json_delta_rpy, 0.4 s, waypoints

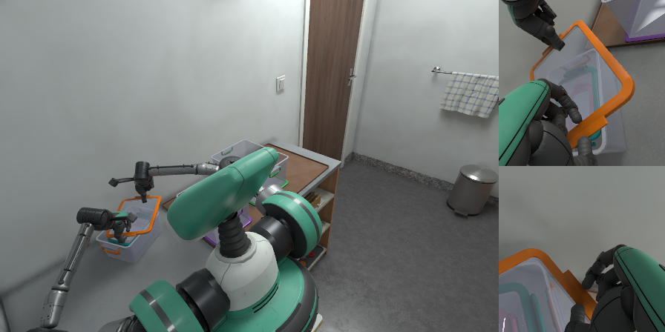R 703 -32 152, 5 5 -100, 95 -32 3, 12, tips 18 28 107, 17 64 108, 6 45 62, -10 43 56, -22 42 51. L 550 116 150, 5 4 -100, -73 69 -1, 9, tips 18 -30 106, 18 -64 107, 6 -45 63, -10 -43 56, -22 -42 51. Base. Camera -285 272 866, 61 -58 -54, -71 -70 -6

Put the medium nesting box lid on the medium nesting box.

{"right": {"position": {"x": -4.6, "y": 0.9, "z": -22.5}, "rotation": {"roll": 1.2, "pitch": -0.6, "yaw": -15.6}, "grip": 0.00, "thumb": {"thumb_x": -3.3, "thumb_y": 5.0, "thumb_z": -3.8}, "index": {"index_x": 1.1, "index_y": -8.0, "index_z": -3.6}, "middle": {"middle_x": 0.0, "middle_y": 0.0, "middle_z": -0.1}, "ring": {"ring_x": -0.1, "ring_y": 0.3, "ring_z": -0.1}, "little": {"little_x": 0.4, "little_y": 0.0, "little_z": 0.0}}, "left": {"position": {"x": 40.1, "y": 41.2, "z": -21.1}, "rotation": {"roll": 1.0, "pitch": -1.1, "yaw": -15.6}, "grip": 0.00, "thumb": {"thumb_x": -0.7, "thumb_y": -4.6, "thumb_z": -1.9}, "index": {"index_x": 2.0, "index_y": 8.5, "index_z": -4.8}, "middle": {"middle_x": 0.0, "middle_y": 0.0, "middle_z": -0.2}, "ring": {"ring_x": -0.1, "ring_y": -0.2, "ring_z": -0.4}, "little": {"little_x": 0.4, "little_y": 0.0, "little_z": 0.0}}}
